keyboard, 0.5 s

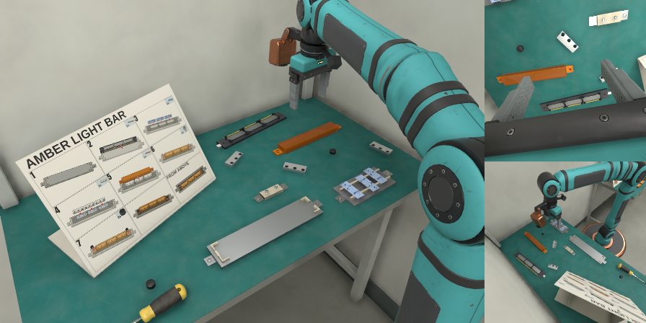R 167 482 860, -1 100 0, -80 0 -60, 91. Camera 732, 0 63 78, 100 1 0

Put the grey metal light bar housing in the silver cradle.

> a45 f47 w58 i11 e26 j4 x27
